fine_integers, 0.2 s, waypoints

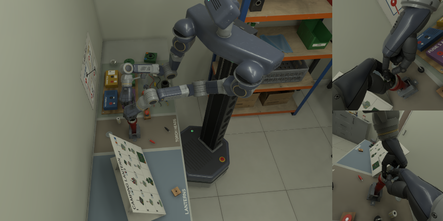R 446 -243 175, 1 27 -96, 75 63 19, 0, tips 33 78 95, 29 110 122, 6 40 64, -10 37 59, -22 37 55. L 486 -189 178, 3 -2 -100, -79 61 -4, 8, tips 15 -35 124, 24 -57 125, 6 -59 125, -10 -42 59, -22 -40 54. Base. Camera 871 578 1379, -38 -45 -81, -77 64 0
44592,-24254,17525,-12474,-27482,-3840,0,3274,7837,9480,2853,10993,12156,550,4007,6376,-979,3740,5856,-2172,3719,5482,48622,-18870,17768,-13727,28074,-556,807,1535,-3505,12444,2392,-5728,12530,571,-5897,12529,-972,-4209,5895,-2182,-4016,5362,0,0,0

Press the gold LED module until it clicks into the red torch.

45012,-23807,16940,-12490,-27497,-3852,0,3354,7769,9565,2847,10988,12159,548,4008,6367,-983,3757,5931,-2144,3722,5473,48604,-18854,17705,-13726,28080,-540,0,1502,-4101,12273,2288,-5546,12481,567,-5493,12356,-976,-4219,5878,-2161,-4017,5357,-10,27,1
